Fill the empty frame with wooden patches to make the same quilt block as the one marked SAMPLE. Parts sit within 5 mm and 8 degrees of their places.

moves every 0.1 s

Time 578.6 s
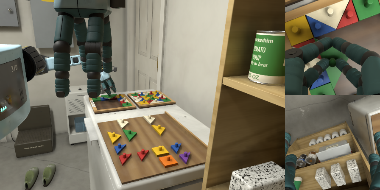C519 R482519327500600500497500600112t519434631i519566631m481566631r481434631e419489290 L458600554542591500500500400000t519506630i519493630m481488632r481512632e371555512

L500509501
L500513501
L499514500
L499512499
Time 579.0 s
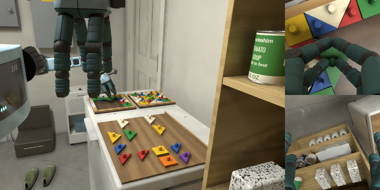C519 R482519327500600500497500600112t519434631i519566631m481566631r481434631e419489290 L458604555542591500501499400000t519506630i519493630m481488632r481512632e371555512

L499510499
L499508500
L500506502
L500504503
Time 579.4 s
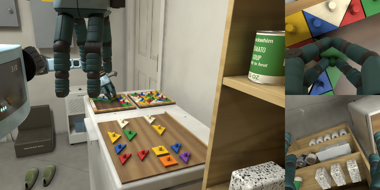C519 R482519327500600500497500600112t519434631i519566631m481566631r481434631e419489290 L458607555542591500500500400000t519506630i519493630m481488632r481512632e371555512

L500503502
hold
L499500500501500500500
hold
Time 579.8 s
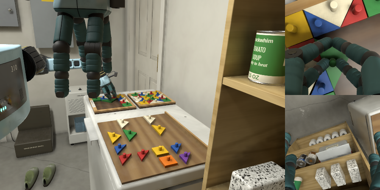C519 R482519326500600500497500600112t519434631i519566631m481566631r481434631e419489290 L458608556542591500500500400000t519506630i519493630m481489632r481512632e372555512

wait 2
Lt500499499i500502499m500506497r500493497
Lt500505500i500496500m500500498r500499498
Lt500511501i500490501m500494499r500505499
Lt500512501i500488501m500492500r500507500
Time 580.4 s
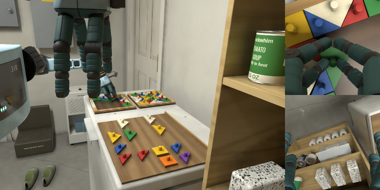C519 R482519327500600500497500600112t519434631i519566631m481566631r481434631e419489290 L458608556542591500500500400005t519511631i519490631m481487631r481514631e372555512

Lm500492500r500507500
Lm500496500r500504500
hold
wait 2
L499498499r500499500
